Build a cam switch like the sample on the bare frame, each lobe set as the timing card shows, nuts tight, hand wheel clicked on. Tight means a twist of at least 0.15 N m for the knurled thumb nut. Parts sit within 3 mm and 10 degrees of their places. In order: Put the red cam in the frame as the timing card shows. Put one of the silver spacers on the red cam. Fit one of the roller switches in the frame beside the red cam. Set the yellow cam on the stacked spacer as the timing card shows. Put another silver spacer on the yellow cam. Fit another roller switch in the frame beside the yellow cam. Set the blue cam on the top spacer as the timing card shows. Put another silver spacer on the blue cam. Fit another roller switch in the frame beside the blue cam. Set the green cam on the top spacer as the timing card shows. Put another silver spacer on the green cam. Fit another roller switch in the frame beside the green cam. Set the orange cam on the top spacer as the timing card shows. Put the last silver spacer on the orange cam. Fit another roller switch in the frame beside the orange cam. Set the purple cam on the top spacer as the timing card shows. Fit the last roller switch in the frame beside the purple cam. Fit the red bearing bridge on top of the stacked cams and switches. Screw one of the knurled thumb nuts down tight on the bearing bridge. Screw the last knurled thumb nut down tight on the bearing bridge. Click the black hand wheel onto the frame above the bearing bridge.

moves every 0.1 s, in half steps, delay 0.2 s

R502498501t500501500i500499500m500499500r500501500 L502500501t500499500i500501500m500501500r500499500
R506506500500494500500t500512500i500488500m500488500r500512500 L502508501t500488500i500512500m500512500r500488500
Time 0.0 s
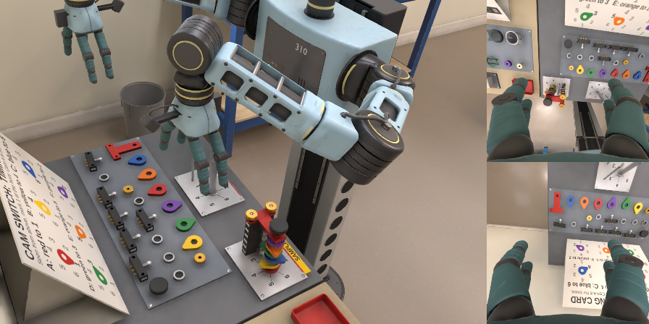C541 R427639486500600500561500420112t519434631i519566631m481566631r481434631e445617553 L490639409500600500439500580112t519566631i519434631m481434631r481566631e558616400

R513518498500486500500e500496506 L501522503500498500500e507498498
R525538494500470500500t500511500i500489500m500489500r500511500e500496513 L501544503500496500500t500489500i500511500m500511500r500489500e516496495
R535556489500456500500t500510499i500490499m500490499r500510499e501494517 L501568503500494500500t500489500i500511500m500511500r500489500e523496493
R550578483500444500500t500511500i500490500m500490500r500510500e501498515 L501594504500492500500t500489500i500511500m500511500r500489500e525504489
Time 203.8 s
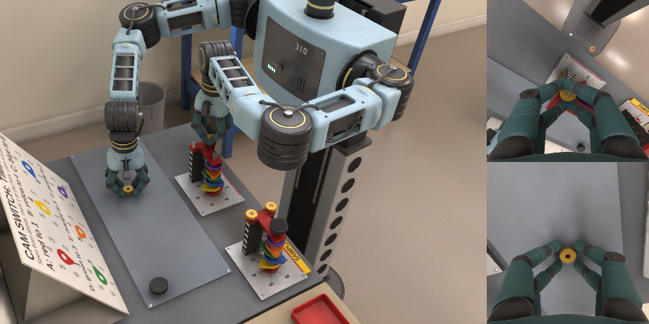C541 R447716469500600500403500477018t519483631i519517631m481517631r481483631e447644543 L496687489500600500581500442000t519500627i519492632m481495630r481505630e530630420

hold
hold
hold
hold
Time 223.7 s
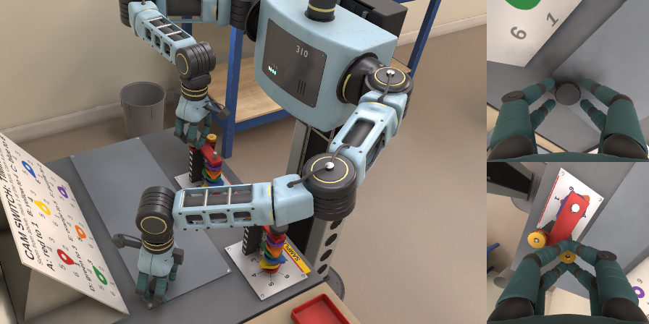C541 R485686482500600501435500424000t519498629i519505630m481504630r481494630e445632547 L475714398500600500522500598038t519527631i519473631m481472631r481528631e550642404

R502498507498656499500i500471480
R503498505498656499500
R503498505500656500500
R504500506500654500500e499494497
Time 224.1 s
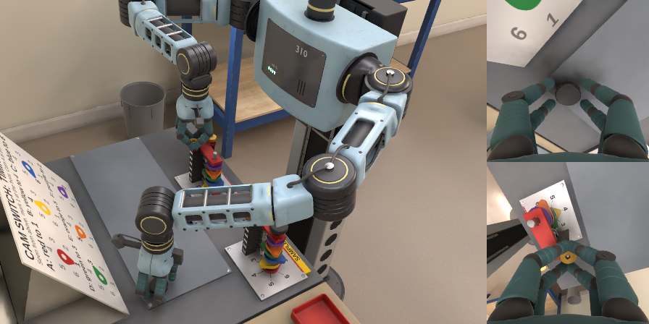C541 R486686483500600500400500502000t519498629i519505630m481504630r481494630e445632547 L475715398500600500522500598038t519527631i519473631m481472631r481528631e550642404

R505500504499654502500
R505500504499654502500
R506498502500654500500
R504498501500654500500i500471479
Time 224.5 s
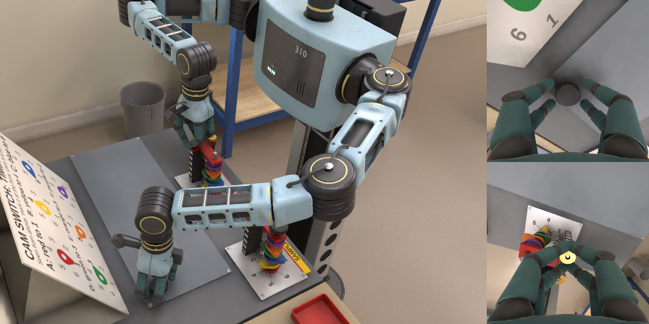C541 R486686482499600500447500585000t519498629i519505630m481504630r481494630e445631547 L475714398500600500522500598038t519527631i519473631m481472631r481528631e550642404

R504498501500654500500
R504500499500656500500
R503500499498656499500
R503500499500656500500
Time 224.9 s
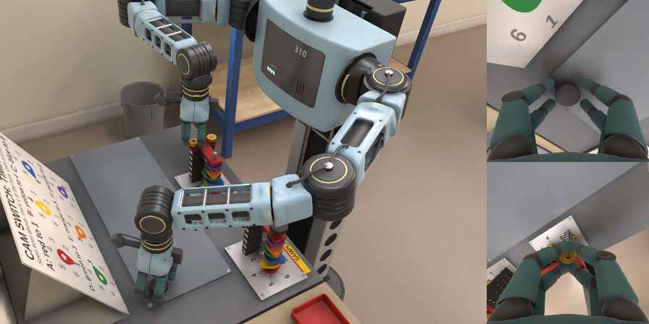C541 R486686482500600500521500598000t519497629i519506631m481504630r481494630e445632546 L475714398500600500522500598038t519527631i519473631m481472631r481528631e550642404

R503498499500654500500e499496497
R501498498500654500500
R501498498500654500500
R500498500500654500500
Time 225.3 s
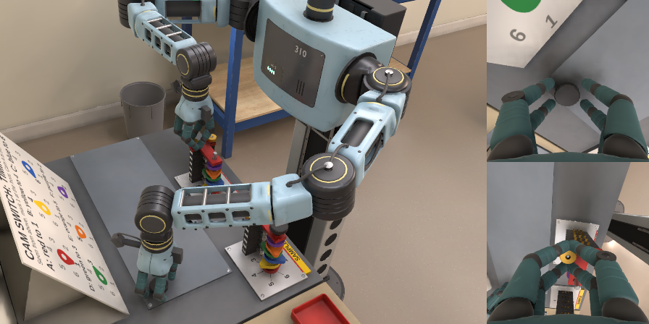C541 R486686482500600500589500546000t519497629i519507631m481504630r481494630e445632546 L475714398500600500522500598038t519527631i519473631m481472631r481528631e550643404

R500500500500654500500i500469478
R498500499500646500500
R498500499499606502500
R500498500499560502500
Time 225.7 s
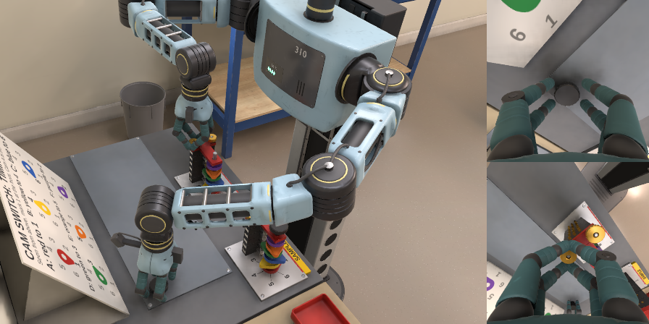C541 R485686482500600500593500462000t519497629i519507631m481504630r481494630e445632546 L475714398500600500522500598038t519527631i519473631m481472631r481528631e550643404

R501498498
hold
hold
hold
